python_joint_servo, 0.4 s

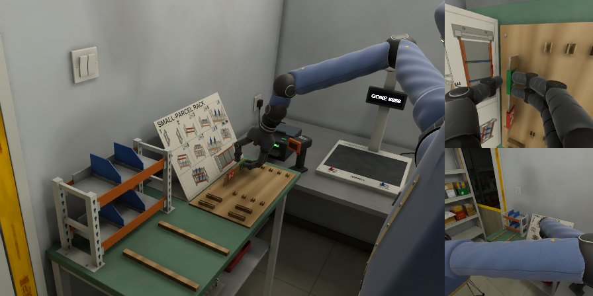R joints 121 66 -133 118 -58 -11 -44, 716 -463 38, 35 0 -94, -94 -1 -35, 18, tips 0 -44 176, 15 -4 167, -15 -3 167. Torso joints 609. Base. Camera 150 787 769, 43 -79 -44, -86 -50 6
arm.servo_j([2.113, 1.160, -2.329, 2.064, -1.011, -0.199, -0.761])
arm.gripper.move(0.018)
arm.move_thumb(0.000, -0.044, 0.176)
arm.move_index(0.015, -0.004, 0.167)
arm.move_middle(-0.015, -0.003, 0.167)
torso.move(0.609)
base.move(0.000, 0.000, 0.000)

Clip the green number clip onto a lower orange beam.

arm.servo_j([2.074, 1.169, -2.280, 2.057, -1.027, -0.206, -0.769])
